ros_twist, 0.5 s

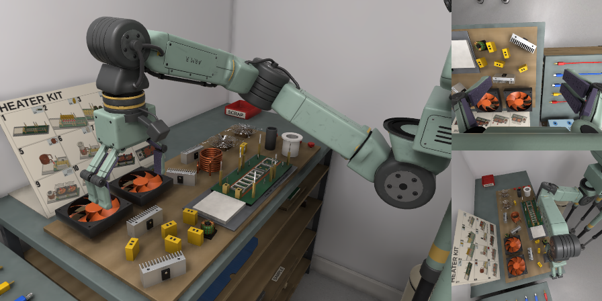R 613 398 201, 0 0 -100, 0 100 0, 120. Base. Camera 203 724 514, 50 -75 -42, -82 -57 4

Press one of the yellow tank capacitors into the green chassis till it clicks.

twist: {linear: {x: 0.012, y: -0.043, z: -0.022}, angular: {x: 0.00, y: 0.00, z: -0.11}}
gripper: {position: 0.080}
cmd_vel: {linear: {x: 0.000, y: 0.000}, angular: {z: 0.000}}
